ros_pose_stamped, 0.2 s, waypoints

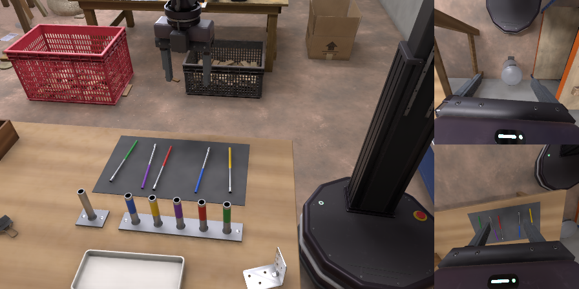R 221 -611 180, 2 -1 -100, 2 100 -1, 73. L 443 -29 177, 0 0 -100, 0 100 0, 110. Camera 838 -422 558, -73 -15 -67, -19 98 -2
right_pose: {position: {x: 0.2207, y: -0.6105, z: 0.1799}, orientation: {x: 0.012, y: 1.000, z: -0.006, w: 0.009}}
right_gripper: {position: 0.0729}
left_pose: {position: {x: 0.4427, y: -0.0291, z: 0.1767}, orientation: {x: 0.000, y: -1.000, z: -0.001, w: 0.001}}
left_gripper: {position: 0.1100}

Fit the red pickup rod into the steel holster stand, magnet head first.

right_pose: {position: {x: 0.2672, y: -0.6425, z: 0.1099}, orientation: {x: 0.000, y: 1.000, z: 0.001, w: -0.001}}
right_gripper: {position: 0.0245}
left_pose: {position: {x: 0.4427, y: -0.0292, z: 0.1763}, orientation: {x: 0.000, y: -1.000, z: 0.000, w: 0.000}}
